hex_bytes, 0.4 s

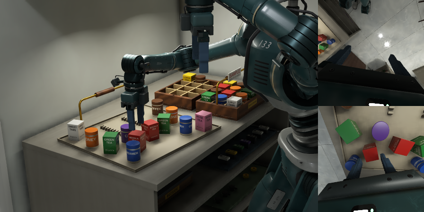R -98 671 1664, 1 100 0, 43 0 90, 53. L 88 339 1229, 0 100 0, 7 0 -100, 110. Base. Camera 776, -1 35 94, 100 3 0

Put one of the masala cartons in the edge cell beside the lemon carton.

7FA7FE8857F97FE7E3712800800800800800800000800800800
